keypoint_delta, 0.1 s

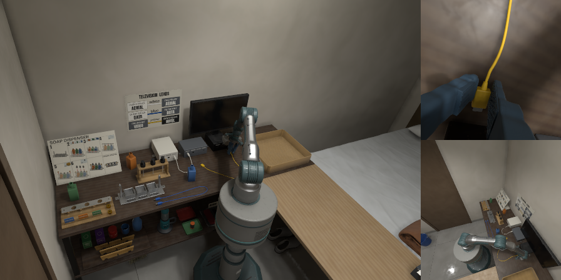R 297 1418 1799, -17 98 -10, -85 -20 -49, 20. Base. Camera 1454, 6 59 81, 99 -10 0

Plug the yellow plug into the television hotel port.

R497499504483495490516503509
